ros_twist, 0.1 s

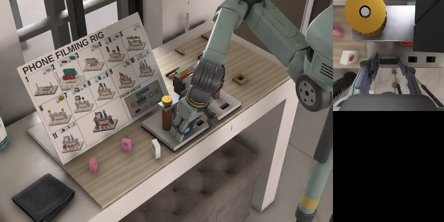R 478 267 62, 29 0 -96, 3 -100 0, 52. Base. Camera -235 953 1039, 56 -48 -68, -65 -76 0

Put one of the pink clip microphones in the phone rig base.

twist: {linear: {x: 0.000, y: 0.008, z: 0.167}, angular: {x: 0.00, y: 0.00, z: -0.17}}
gripper: {position: 0.052}
cmd_vel: {linear: {x: 0.000, y: 0.000}, angular: {z: 0.00}}
